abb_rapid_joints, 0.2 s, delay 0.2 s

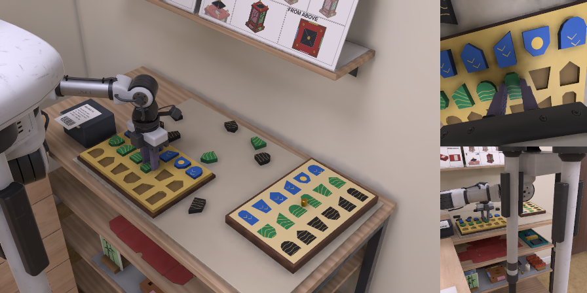R joints -65 85 96 127 -82 -88 130, 622 5 846, 0 0 -100, -21 -98 0, 25. Torso joints 640. Base. Camera -192 -720 1722, 68 42 -61, 53 -85 1
MoveAbsJ [-64.7,84.7,95.9,126.9,-82.3,-88.3,129.5], vmax, fine, tool0;
g_MoveTo 24.9;
Set_torso [639.9];
Set_base [0.0,0.0,0.0];

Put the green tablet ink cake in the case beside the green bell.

MoveAbsJ [-64.7,84.5,96.3,126.9,-81.8,-88.1,129.6], vmax, fine, tool0;
g_MoveTo 43.9;
Set_base [-0.2,0.0,0.0];
